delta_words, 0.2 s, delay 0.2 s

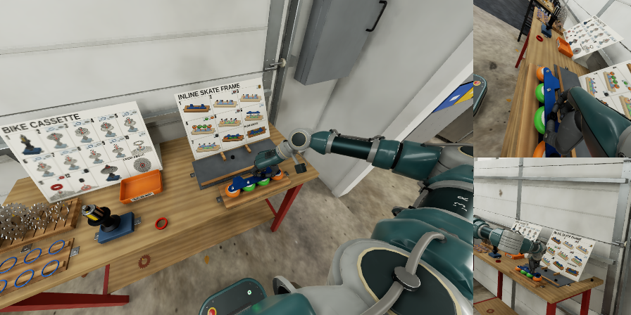R 105 528 371, 1 100 0, -100 1 6, 6, tips 18 32 106, 18 62 108, 7 44 64, -10 41 57, -21 40 52. Base. Head -23 48. Camera 575, 0 74 67, 100 0 0

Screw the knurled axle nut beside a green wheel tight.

R right 1 down 1 near 1 cw 32 close 6t501511495i502488494m500501499r500501499l500501499 B500500500 E501500
